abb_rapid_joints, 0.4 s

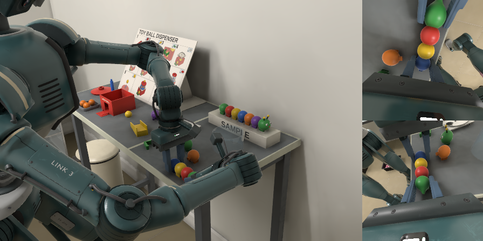R joints 54 18 -63 63 -68 88 -94, 437 -3 23, -51 67 -54, 79 61 1, 33. L joints 75 30 -94 110 -107 84 26, 384 74 21, 1 0 -100, -82 -57 -1, 34. Torso joints 364. Base. Camera 406 -790 574, 0 90 -43, 100 -3 -5
T_ROB_R: MoveAbsJ [54.1,18.5,-63.3,62.7,-68.5,87.6,-94.4], vmax, fine, tool0;
T_ROB_R: g_MoveTo 33.0;
T_ROB_L: MoveAbsJ [75.1,29.9,-93.9,110.1,-106.7,83.7,26.1], vmax, fine, tool0;
T_ROB_L: g_MoveTo 33.6;
Set_torso [364.3];
Set_base [0.0,0.0,0.0];

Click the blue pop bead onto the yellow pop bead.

T_ROB_R: MoveAbsJ [53.3,17.3,-63.6,63.5,-67.9,86.8,-94.2], vmax, fine, tool0;
T_ROB_R: g_MoveTo 0.0;
T_ROB_L: MoveAbsJ [75.1,29.1,-93.4,109.4,-107.5,82.1,25.5], vmax, fine, tool0;
T_ROB_L: g_MoveTo 0.4;
Set_base [-0.1,0.0,0.0];
